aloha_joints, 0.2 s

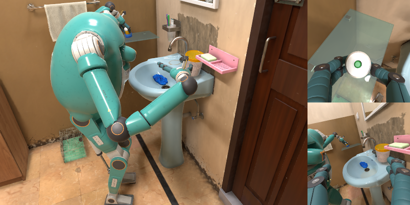R joints 31 42 -4 110 125 -74 41, 387 -102 1023, -13 99 -7, 97 11 -21, 126, tips 0 -75 146, 12 74 147, -12 74 147. L joints -45 36 83 118 74 -82 100, 72 704 992, 40 40 -82, 71 -70 0, 31, tips 0 24 144, 12 -24 146, -12 -24 146. Torso joints 455. Base. Camera 310 -1084 1434, -3 85 -53, 100 1 -4
[-0.788, 0.635, 1.449, 2.061, 1.292, -1.430, 1.739, 0.25, 0.000, 0.024, 0.144, 0.012, -0.024, 0.146, -0.012, -0.024, 0.146, 0.545, 0.738, -0.070, 1.921, 2.183, -1.292, 0.716, 1.00, 0.000, -0.075, 0.146, 0.012, 0.074, 0.147, -0.012, 0.074, 0.147, 0.455, 0.000, 0.000, 0.000]

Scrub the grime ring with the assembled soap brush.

[-0.774, 0.648, 1.425, 2.161, 1.332, -1.442, 1.725, 0.13, 0.000, -0.004, 0.132, 0.012, -0.001, 0.137, -0.012, -0.002, 0.138, 0.545, 0.738, -0.070, 1.921, 2.183, -1.292, 0.716, 1.00, 0.000, -0.075, 0.146, 0.012, 0.074, 0.147, -0.012, 0.074, 0.147, 0.455, 0.000, 0.000, 0.000]
